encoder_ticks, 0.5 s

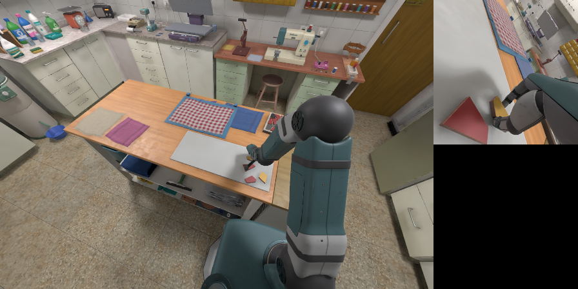R joints -19 37 128 -25 -19, 519 163 24, 15 -16 -98, 82 57 3, 12, tips 15 28 125, 16 65 126, 6 44 69. Torso joints 709. Base. Head 19 53. Camera 10 197 772, 57 20 -80, 33 -94 0
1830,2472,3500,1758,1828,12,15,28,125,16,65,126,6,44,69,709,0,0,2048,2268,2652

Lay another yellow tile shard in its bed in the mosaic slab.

1859,2475,3513,1749,2205,0,16,33,124,16,60,125,6,43,69,708,0,0,2048,2268,2652
